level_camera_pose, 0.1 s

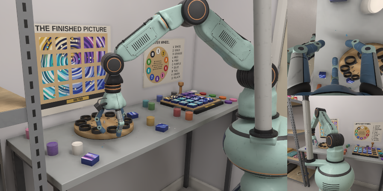R -106 371 905, 1 100 1, -53 0 85, 61, tips 0 -39 147, 34 19 146, -34 19 146. Base. Camera 1297, 1 25 97, 100 -2 0
R474593476501600501447500585061t500500500i500500500m500500500 B500500500

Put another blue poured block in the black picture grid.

R466593463501600500436500577061
